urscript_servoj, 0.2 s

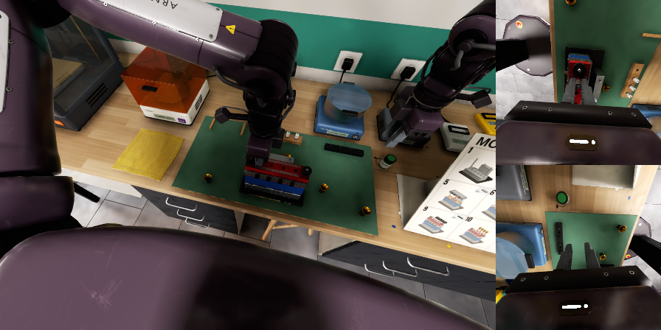R joints 123 40 -128 91 -74 24 39, 530 -266 945, 0 0 -100, -99 -13 0, 24. L joints 119 22 -114 115 -68 19 92, 401 53 921, 0 0 -100, 100 0 0, 11. Torso joints 664. Base. Camera 120 16 1359, 50 13 -86, 24 -97 0
servoj([2.1498, 0.6980, -2.2345, 1.5887, -1.2974, 0.4248, 0.6775]) # right
rq_move(200) # right
servoj([2.0828, 0.3762, -1.9846, 2.0070, -1.1819, 0.3342, 1.6001]) # left
rq_move(230) # left
set_torso([0.664])
set_base([0.000, 0.000, 0.0000])

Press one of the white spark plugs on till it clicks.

servoj([2.1524, 0.6996, -2.2339, 1.5914, -1.2990, 0.4248, 0.6781]) # right
servoj([2.0807, 0.3780, -1.9839, 2.0055, -1.1822, 0.3387, 1.5978]) # left
rq_move(196) # left
set_base([0.000, 0.000, 0.0003])
